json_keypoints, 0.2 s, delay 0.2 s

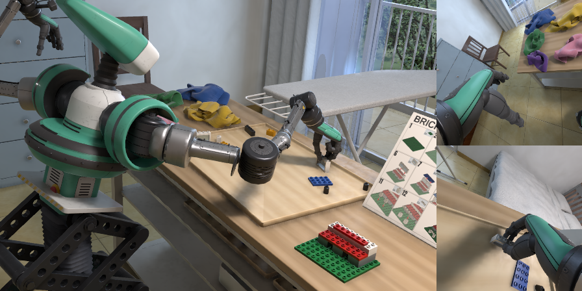R 684 -389 49, 0 1 -100, 85 -52 0, 11, tips 15 33 124, 24 58 125, 6 60 125, -10 40 64, -21 39 58. L 196 471 289, -2 0 -100, -90 -43 2, 96, tips 15 12 123, 21 -106 124, 4 -106 125, -13 -107 122, -28 -104 102. Base. Camera -658 -1230 719, 66 65 -39, 72 -70 5
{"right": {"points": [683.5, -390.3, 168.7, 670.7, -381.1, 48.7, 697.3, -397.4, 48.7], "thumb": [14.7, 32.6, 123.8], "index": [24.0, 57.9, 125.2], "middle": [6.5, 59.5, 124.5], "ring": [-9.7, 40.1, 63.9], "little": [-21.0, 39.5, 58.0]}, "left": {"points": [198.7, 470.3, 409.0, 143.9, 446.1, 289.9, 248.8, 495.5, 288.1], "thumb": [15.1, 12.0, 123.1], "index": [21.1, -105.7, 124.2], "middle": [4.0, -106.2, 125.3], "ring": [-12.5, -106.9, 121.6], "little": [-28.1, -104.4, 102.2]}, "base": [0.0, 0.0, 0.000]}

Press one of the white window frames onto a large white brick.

{"right": {"points": [683.6, -390.3, 173.1, 675.6, -384.0, 53.1, 692.7, -394.5, 53.1], "thumb": [16.5, 46.7, 119.4], "index": [22.7, 50.8, 122.6], "middle": [6.2, 54.1, 122.3], "ring": [-9.6, 40.0, 59.3], "little": [-20.4, 39.5, 55.2]}, "left": {"points": [198.6, 470.2, 409.1, 143.7, 446.0, 290.0, 248.7, 495.4, 288.2]}, "base": [0.0, 0.1, 0.000]}
